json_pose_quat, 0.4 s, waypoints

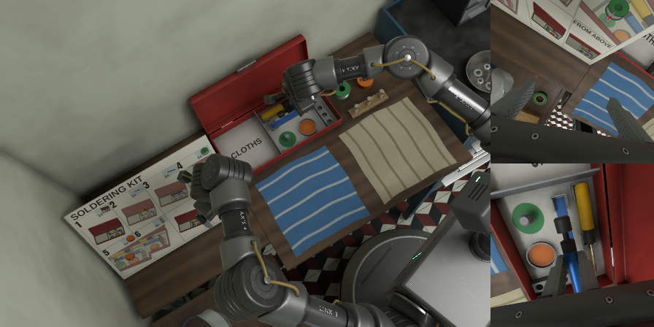R 655 -101 81, 15 -5 -99, 94 -31 16, 19. L 568 281 224, 0 0 -100, 0 -100 0, 110. Base. Camera 205 370 1428, 31 -16 -94, -74 -66 -13
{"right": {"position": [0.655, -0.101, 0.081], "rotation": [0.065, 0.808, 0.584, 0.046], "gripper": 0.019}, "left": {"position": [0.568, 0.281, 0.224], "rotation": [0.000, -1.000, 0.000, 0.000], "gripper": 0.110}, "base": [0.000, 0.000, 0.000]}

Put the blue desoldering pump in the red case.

{"right": {"position": [0.670, -0.078, 0.045], "rotation": [0.069, 0.808, 0.584, 0.050], "gripper": 0.012}, "left": {"position": [0.568, 0.280, 0.224]}}
